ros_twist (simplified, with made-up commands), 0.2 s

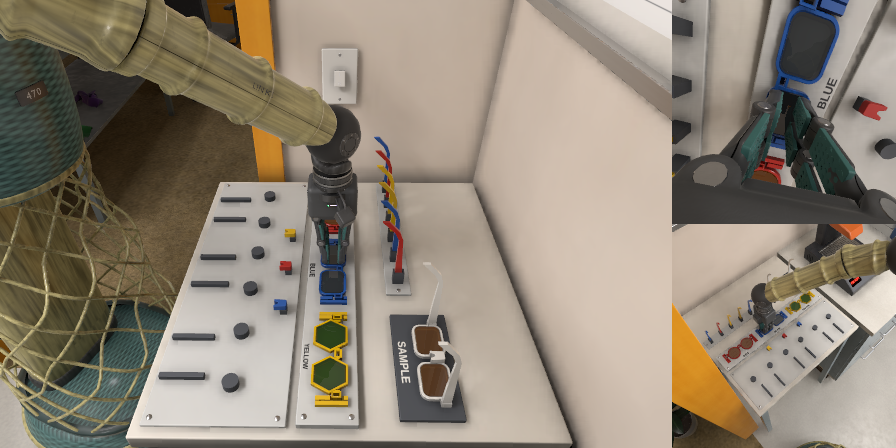R 777 18 31, 0 0 -100, -95 -33 0, 16. Base. Camera 990 -554 592, -26 72 -64, 94 34 0

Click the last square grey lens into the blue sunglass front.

twist: {linear: {x: 0.000, y: 0.000, z: 0.000}, angular: {x: 0.00, y: 0.00, z: 0.00}}
gripper: {position: 0.016}
cmd_vel: {linear: {x: 0.000, y: 0.000}, angular: {z: 0.00}}
